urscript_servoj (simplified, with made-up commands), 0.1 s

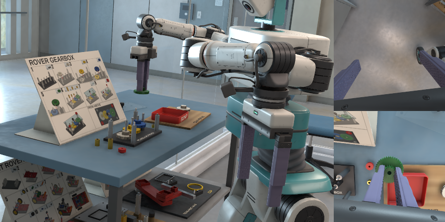R joints 81 97 -71 107 -85 99 -126, 325 -515 985, 0 1 -100, -69 -72 -1, 21. L joints 95 -7 82 109 83 97 77, 314 517 994, 0 0 -100, 0 -100 0, 128. Torso joints 361. Base. Camera 757 1340 1351, -27 -93 -23, -96 26 8
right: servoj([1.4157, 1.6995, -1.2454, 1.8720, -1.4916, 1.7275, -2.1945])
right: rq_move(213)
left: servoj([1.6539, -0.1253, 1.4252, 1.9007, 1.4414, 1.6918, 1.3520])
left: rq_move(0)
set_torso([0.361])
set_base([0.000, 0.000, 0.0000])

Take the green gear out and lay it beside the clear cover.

right: servoj([1.4231, 1.7381, -1.3071, 1.7537, -1.5249, 1.6811, -2.3385])
right: rq_move(255)
left: servoj([1.6540, -0.1260, 1.4243, 1.9004, 1.4408, 1.6918, 1.3529])
